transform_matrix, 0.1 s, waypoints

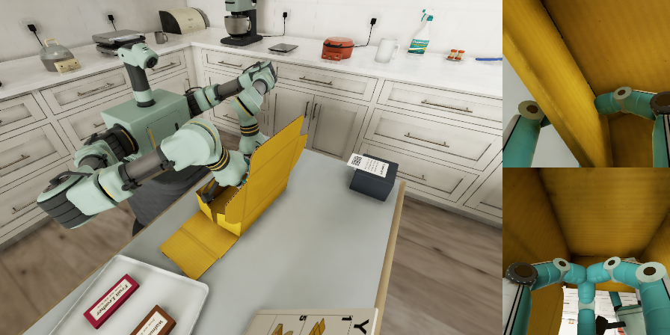R 553 -97 103, 18 52 -84, -79 58 19, 0, tips 0 -7 133, 7 4 134, -6 4 134. L 500 46 23, 21 -2 -98, -10 -100 -1, 6, tips 0 17 131, -2 -4 132, -12 -4 131. Base. Camera 812 -484 555, -41 64 -64, 84 54 -1
right matrix: -0.583 -0.794 0.175 0.553 -0.630 0.577 0.520 -0.097 -0.514 0.192 -0.836 0.103; gripper: 0.000; thumb: 0.000 -0.007 0.133; index: 0.007 0.004 0.134; middle: -0.006 0.004 0.134
left matrix: 0.974 -0.099 0.205 0.500 -0.098 -0.995 -0.015 0.046 0.206 -0.005 -0.979 0.023; gripper: 0.006; thumb: 0.000 0.017 0.131; index: -0.002 -0.004 0.132; middle: -0.012 -0.004 0.131
base: 0.000 0.000 0.000

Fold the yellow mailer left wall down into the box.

right matrix: -0.540 -0.839 0.060 0.558 -0.590 0.429 0.684 -0.061 -0.600 0.335 -0.727 0.085; gripper: 0.001; thumb: 0.000 -0.005 0.131; index: 0.004 0.002 0.130; middle: -0.001 0.001 0.131
left matrix: 0.975 -0.094 0.200 0.501 -0.093 -0.996 -0.014 0.045 0.200 -0.005 -0.980 0.020; gripper: 0.009; thumb: 0.000 0.002 0.121; index: -0.021 0.012 0.109; middle: 0.010 0.006 0.112
base: -0.001 0.000 0.000
